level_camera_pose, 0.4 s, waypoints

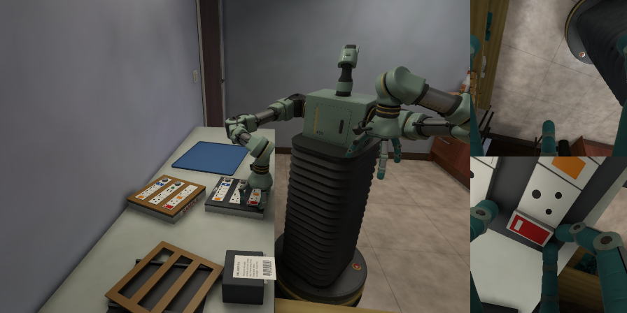R 84 602 839, -3 100 4, 97 4 -25, 49, tips 0 -65 146, 13 10 145, -13 10 145. L 429 364 715, 0 100 0, -70 0 72, 142, tips 0 82 147, 71 -41 147, -71 -41 147. Base. Camera 658, -1 43 90, 100 1 0
R521651460497600504597504475049t500500500i500500500m500500500 L607591429500600500430500572142t500500500i500500500m500500500 B500500500

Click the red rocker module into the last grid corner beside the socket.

R521651460497600504597504475041t500506501i498495501m501498500
